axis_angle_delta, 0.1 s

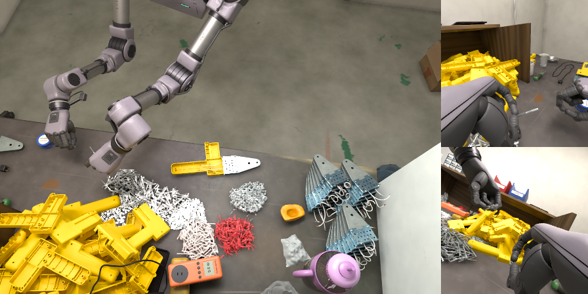R 679 -100 103, 42 42 -81, 76 32 56, 0, tips 16 37 108, 21 53 110, 5 44 70, -11 41 62, -27 38 56. L 689 36 164, -6 -50 -86, -98 19 -4, 0, tips 15 -39 108, 21 -51 109, 5 -44 65, -12 -42 57, -28 -40 52. Base. Camera 897 546 1132, -40 -15 -91, -42 91 3

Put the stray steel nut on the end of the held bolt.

right position: 0.2 0.2 1.3; rotation: 0.69 -0.70 0.20 5.1; gripper: 0.0; thumb: 0.0 0.2 -0.1; index: 0.0 -0.1 -0.1; middle: 0.0 0.0 0.0; ring: 0.0 0.0 0.0; little: 0.0 0.0 0.0
left thumb: 0.1 -0.2 0.0; index: 0.0 0.4 -0.3; middle: 0.0 0.0 0.1; ring: 0.0 0.1 0.1; little: 0.0 0.0 0.0
base: 0.0 0.0 0.0
